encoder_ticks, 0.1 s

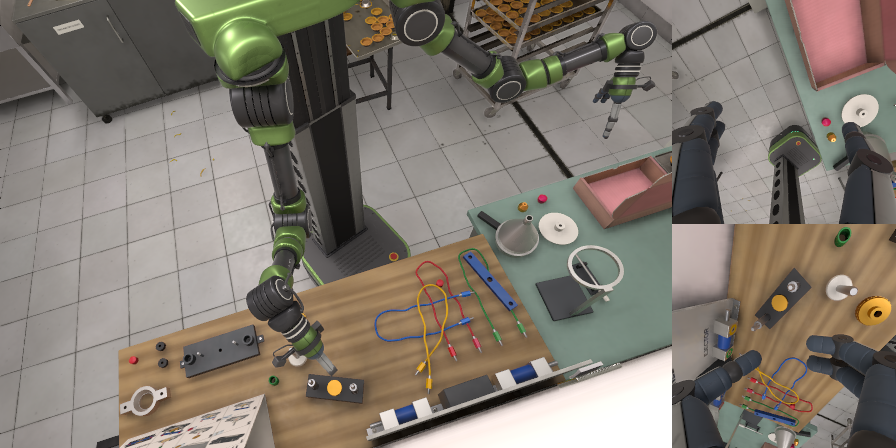R joints 35 10 118 -148 87 -31, 516 -432 1076, 19 4 -98, -98 -11 -19, 44, tips 0 -31 130, 12 30 131, -12 30 131. L joints 59 42 69 43 -113 91, 457 702 1069, 4 3 -100, 69 -73 0, 126, tips 0 75 145, 12 -74 147, -12 -74 147. Torso joints 716. Base. Camera 747 -428 2047, -45 22 -87, 58 81 -10
2450,2167,3396,363,3038,1698,44,0,-31,130,12,30,131,-12,30,131,2716,2527,2832,2542,758,3080,126,0,75,145,12,-74,147,-12,-74,147,716,0,0,2048

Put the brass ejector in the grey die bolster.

2414,2149,3291,284,2934,1701,47,0,-33,130,12,31,131,-12,31,131,2716,2527,2832,2542,758,3080,126,0,75,145,12,-74,147,-12,-74,147,716,0,0,2048
